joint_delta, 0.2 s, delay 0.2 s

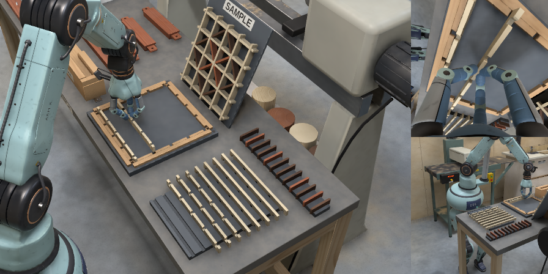R joints -37 25 107 -9 41 44, 357 285 56, 0 -1 -100, 100 -1 0, 2, tips 0 -12 145, 5 5 144, -5 5 143. Torso joints 244. Base. Camera -65 -781 1092, 38 59 -71, 84 -55 -1

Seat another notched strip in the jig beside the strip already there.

R504516486511513493520t500524485i475483477m525484478 B500500500
